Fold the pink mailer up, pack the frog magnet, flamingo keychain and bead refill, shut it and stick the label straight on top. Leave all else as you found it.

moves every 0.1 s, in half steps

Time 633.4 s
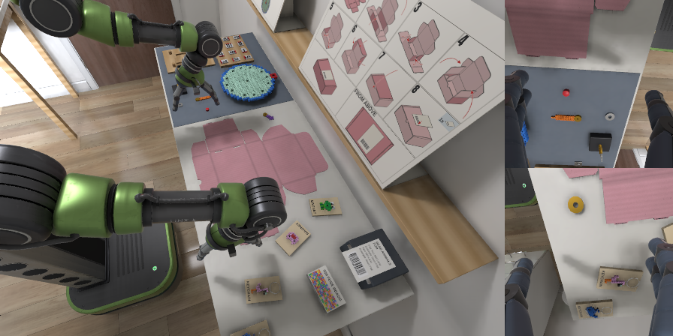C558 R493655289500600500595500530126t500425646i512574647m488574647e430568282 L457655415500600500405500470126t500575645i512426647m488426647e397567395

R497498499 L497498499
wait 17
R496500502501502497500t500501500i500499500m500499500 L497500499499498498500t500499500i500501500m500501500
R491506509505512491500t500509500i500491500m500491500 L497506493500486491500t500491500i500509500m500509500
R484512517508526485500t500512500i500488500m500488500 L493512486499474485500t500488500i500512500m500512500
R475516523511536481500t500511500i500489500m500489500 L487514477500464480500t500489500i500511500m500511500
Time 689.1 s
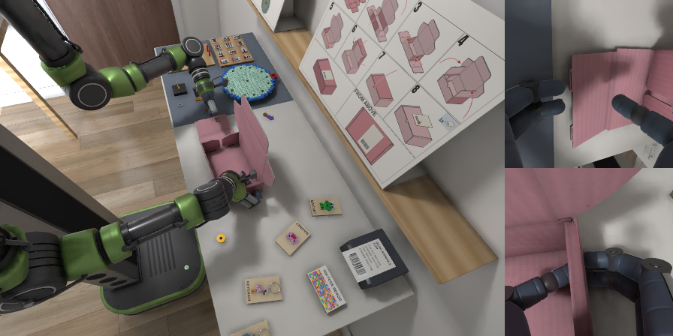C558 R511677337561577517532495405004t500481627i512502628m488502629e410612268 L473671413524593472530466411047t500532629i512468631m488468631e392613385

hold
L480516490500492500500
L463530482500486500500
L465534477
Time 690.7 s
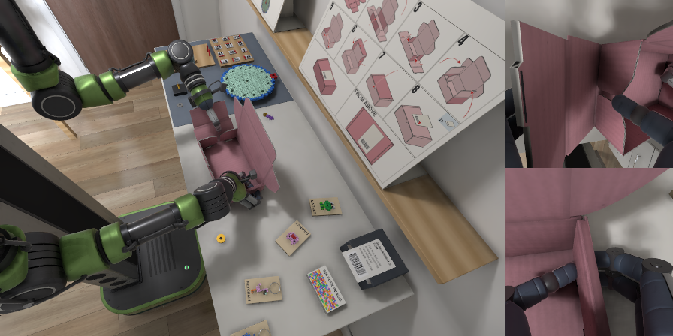C558 R511677337561577517532495405004t500482626i512503629m488502629e410612269 L478656388532592478537467413048t500532629i512467631m488468631e377613375

Rt500513494 L535470410501496488500
Ri500485487 L514476460496496486500
L490476520488496484500i500504499
L472470571484496481500
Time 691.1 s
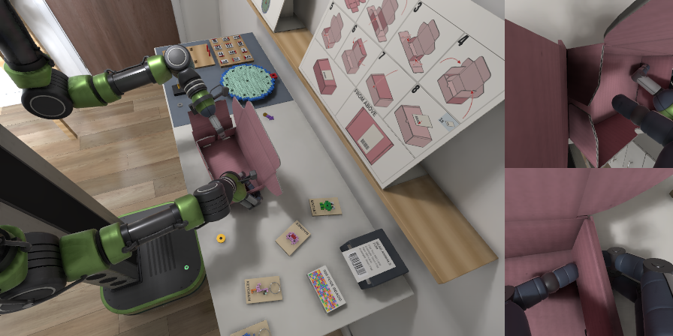C558 R511677337561577517532496405004t500482626i512504629m488502630e410612269 L482651379539589478536463415048t500532629i512467631m488467631e374612375

L461468596486496480500i500505499m500502499
L456476609490494483500
L454492614493494486500
Rt500509497i500487490m500490493 L454514619496494486500
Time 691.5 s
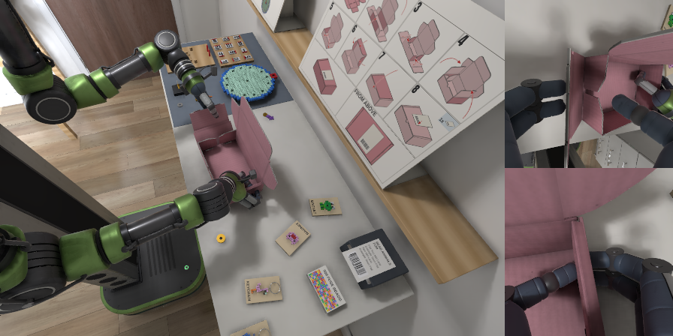C558 R511677337561577517532495405003t500482627i512502627m488502629e410612269 L476647397549583472534453419046t500532629i512471630m488469630e376612371

Rt500507498i500490492m500492494 L454534619498494487500i500499500
Rt500509497i500490492m500491494 L457556611501494488500
Rt500509496m500492494 L465572594503492488500i500497501
L482584555505492487500
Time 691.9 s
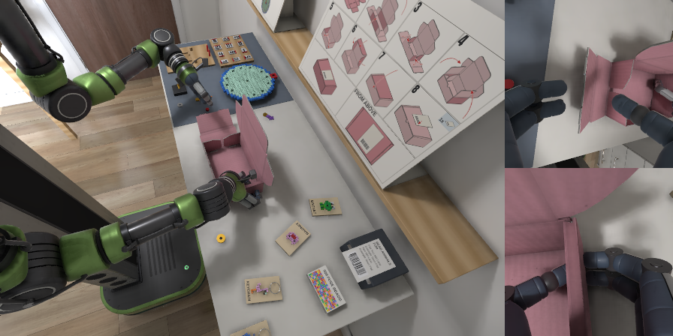C558 R511677337561577517532495405004t500481628i512502627m488502629e410612269 L469655415556578474533449420046t500532629i512470630m488469630e383613373

L502582513507492488500
L522548458506494490500
L538504420506494493500
L541468408506494493500
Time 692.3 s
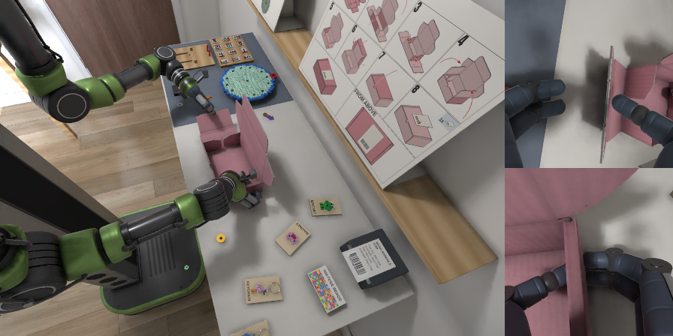C558 R511677337561577517532495405004t500481628i512502627m488502629e410612268 L472665413562575478533450420047t500532629i512468631m488469630e381613371

L539454413505494491500
L538458420504494489500
L540466421505492487500
L541482419504492485500
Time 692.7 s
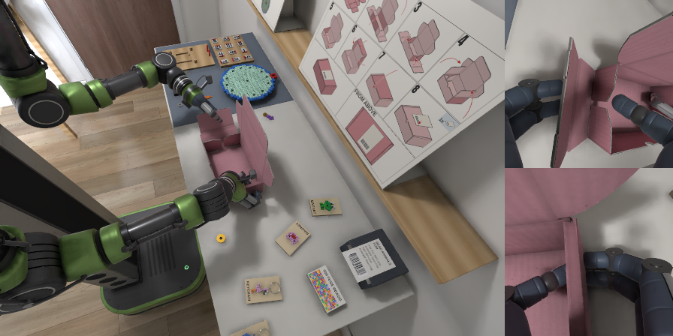C558 R511677337561577517532495405004t500481628i512502627m488502629e410612269 L479658398567573483534451420047t500532629i512468631m488469630e371611367

L539496419506492484500m500500501
L537512427509492487500
L532524441517492490500
L526536457527494496500
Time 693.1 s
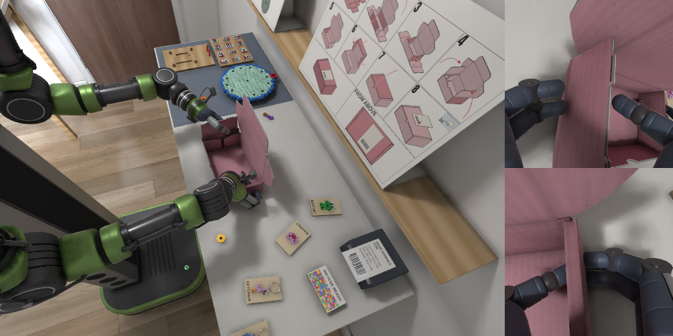C558 R511676337561577517532495405004t500481628i512502627m488502629e410612269 L486658386573568491534453419045t500532629i512468631m488472628e364609370

Rt500511495m500491494 L521548470534494502500m500496504
Rt500513493i500488490m500489492 L518552483537496504500m500490507
Rt500514492i500486489m500488491 L514558487538498506500m500487511
L513566494537500509500m500485515
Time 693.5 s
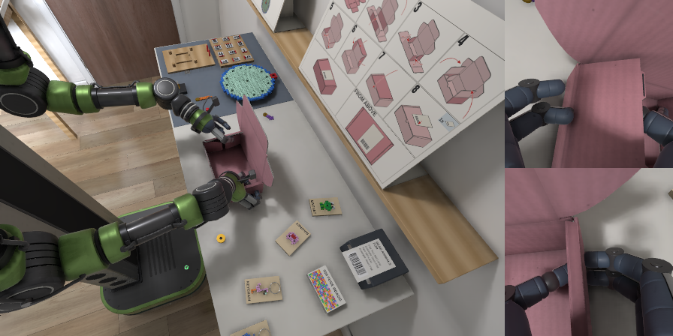C558 R511677337562577517532495405004t500482628i512503628m488502629e410612269 L489661384572569509537473411042t500532629i512468631m488479617e362609375

L509572500535500512500m500481518
L508576512533500513500m500476521
R504504500 L504502500497500499500i500501500m500473524
R504504500 Lt500499500m500469526
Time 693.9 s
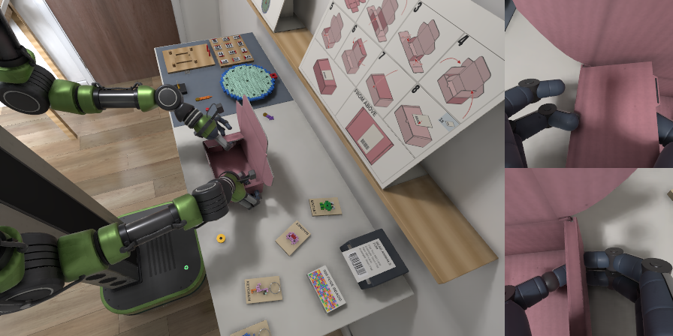C558 R511676336562577517532495405004t500481628i512502628m488502629e411612269 L490664384566572522539493408040t500533629i512468631m488484614e363610378

Lm500468524
Lm500476512
L505500502m500502498
Lm500512494
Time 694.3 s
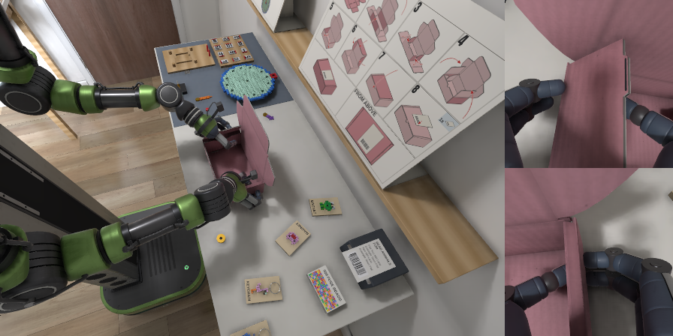C558 R512677337561577517532495405004t500481628i512502627m488502629e410612269 L491664384569571517538485409053t500532629i512469631m488455637e362610377

Lm500513494
Lm500508496
Rt500512494i500488490m500490493 L500494500496500500500t500501500
Rt500514493i500487489m500489492 L503480496486504502500m500504498
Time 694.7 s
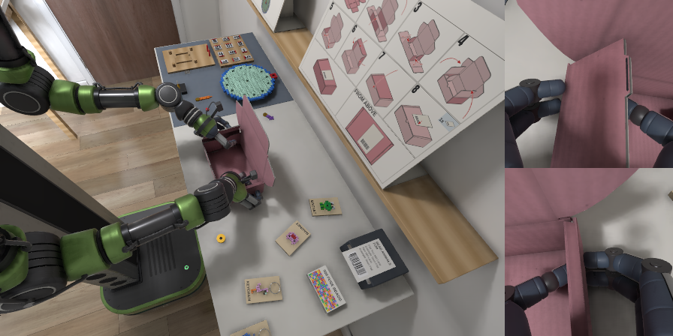C558 R512677336561577517532495405004t500481628i512502627m488502629e410612269 L491663384569570517538484409048t500532629i512469631m488466632e362610376

L502464495475508503500m500504498
L495446494467512509500m500505499
L484438499463512515500
L474432515463512520500m500504499
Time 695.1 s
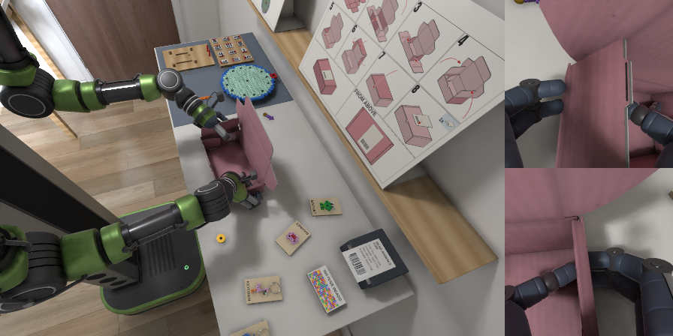C558 R512677336561577517532496405003t500482627i512503628m488502629e410612269 L490656383566575500534470411047t500533629i512469631m488468631e365610374

L463438535466512521500
L453450560467512520500
L445466579470512516500
L443488595476510514500m500499501
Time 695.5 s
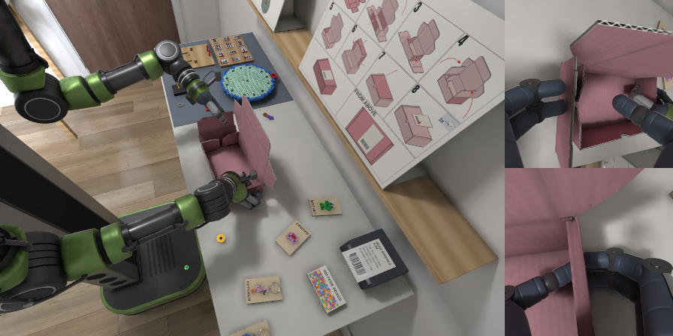C558 R512677337561577517532495405003t500482627i512502627m488502629e410612269 L483646391557580480532456416046t500533629i512469631m488470630e372612371

L445508603482508509500
L451526607490504502500m500498501
L459532597495500498500
L475526565
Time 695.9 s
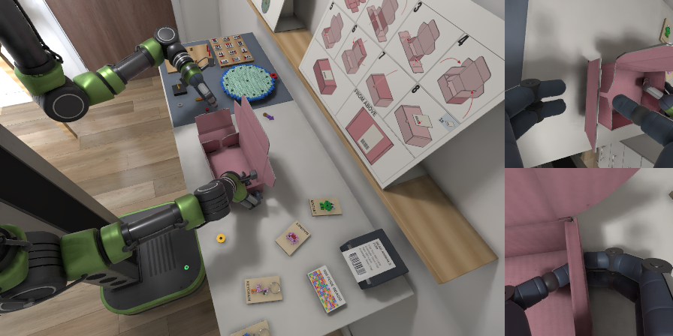C558 R512677337561577517532495405004t500481628i512502627m488502629e410612269 L474649409555579471530449419047t500533629i512469631m488469631e382613374

L488514530
hold
hold
hold
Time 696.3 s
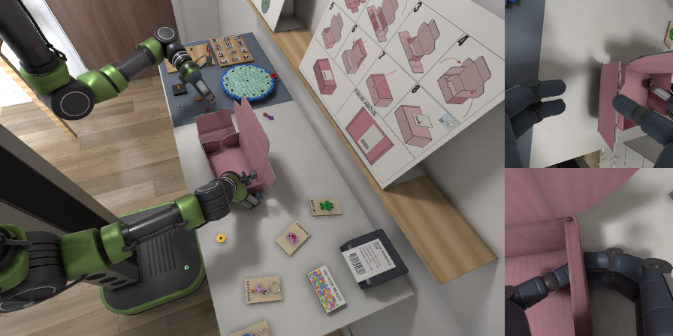C558 R512677337561577517532495405004t500481628i512502627m488502629e410612269 L473651413555578471530449420047t500533629i512469631m488469631e384613375

L486524504503492496500
L479550508504486494500
L484570499505484491500
L501570484506488490500
